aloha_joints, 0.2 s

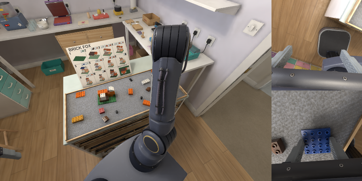R joints -4 21 -64 118 13 36 18, 258 -469 27, 0 0 -100, -99 -10 0, 56. L joints -1 -6 0 109 -20 79 5, 328 290 234, 0 0 -100, 0 -100 0, 110. Torso joints 533. Base. Head -40 52. Camera 28 -49 660, 47 -40 -79, -65 -76 0
[-0.015, -0.110, -0.003, 1.899, -0.357, 1.372, 0.087, 1.00, -0.063, 0.367, -1.115, 2.061, 0.233, 0.625, 0.322, 0.51, 0.533, 0.000, 0.000, 0.000, -0.706, 0.911]

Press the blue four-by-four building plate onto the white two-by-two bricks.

[-0.015, -0.111, -0.003, 1.899, -0.357, 1.372, 0.087, 1.00, -0.100, 0.349, -1.145, 2.061, 0.209, 0.641, 0.343, 0.43, 0.533, 0.000, 0.000, 0.000, -0.705, 0.911]
